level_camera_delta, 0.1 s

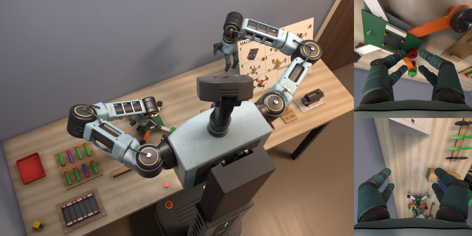R 247 1207 958, 0 100 0, 44 0 -90, 85, tips 19 -51 131, 19 50 131, -19 51 131, -19 -50 131. L -126 1414 748, -23 96 19, -62 1 -78, 24, tips 19 20 131, 19 -20 131, -19 -20 131, -19 20 131. Base. Camera 1477, 3 88 48, 100 -3 0

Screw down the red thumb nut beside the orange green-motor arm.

R500500500500500500499t500500500i500501500m500500500r500500500 L500490501494498493500t500500500i500500500m500500500r500500500 B500500500
